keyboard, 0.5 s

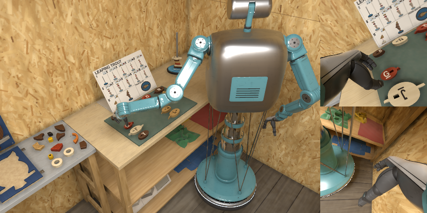R 712 1313 1388, -5 96 -27, -30 25 92, 96, tips 15 -12 123, 21 106 124, 4 106 125. L -272 1030 1205, 16 97 19, 77 0 -64, 47, tips 15 -16 125, 22 -78 126, 4 -77 125. Base. Camera 1950, -3 61 79, 100 5 0

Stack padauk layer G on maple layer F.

L> d6 f8 w8
